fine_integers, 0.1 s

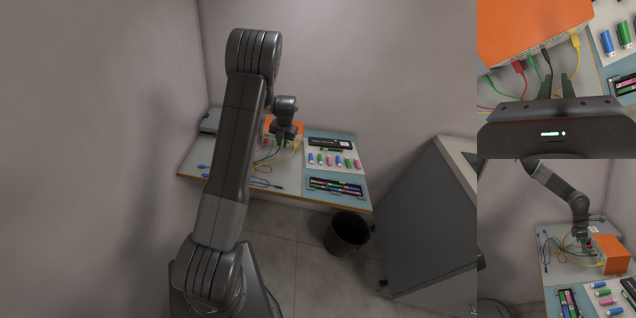R 537 -396 892, 15 -15 -98, -73 -69 0, 19. Camera -90 -23 1516, 67 -18 -72, -26 -97 0
53729,-39600,89225,27957,-12062,2999,1933

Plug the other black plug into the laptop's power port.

50132,-38110,89385,25599,-15996,2683,2233
